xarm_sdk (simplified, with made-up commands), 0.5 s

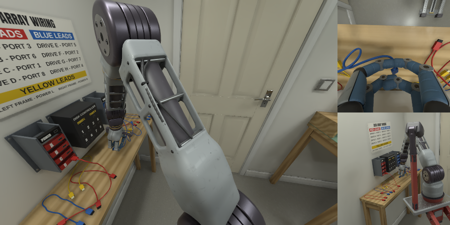R 840 39 890, 13 12 -98, -68 73 0, 0, tips 18 -4 131, 18 5 132, -18 -13 113, -18 0 129. Base. Camera 276 132 1414, 65 -56 -51, -65 -76 0
arm.set_servo_cartesian([839.6, 38.7, 890.2, -179.8, 10.0, -137.1])
arm.set_gripper_position(0)
arm.move_thumb(18.1, -4.0, 130.9)
arm.move_index(18.4, 4.9, 132.3)
arm.move_middle(-18.4, -13.2, 112.6)
arm.move_ring(-18.4, 0.1, 129.0)
base.move(0.0, 0.0, 0.0)

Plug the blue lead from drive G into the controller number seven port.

arm.set_servo_cartesian([836.8, 38.8, 834.2, -180.0, 12.2, -135.3])
arm.set_gripper_position(3)
arm.move_thumb(18.6, 19.8, 109.8)
arm.move_index(18.4, -30.0, 96.4)
arm.move_middle(-18.4, -16.4, 116.4)
arm.move_ring(-18.4, 22.5, 103.3)
base.move(-0.1, 0.0, 0.0)
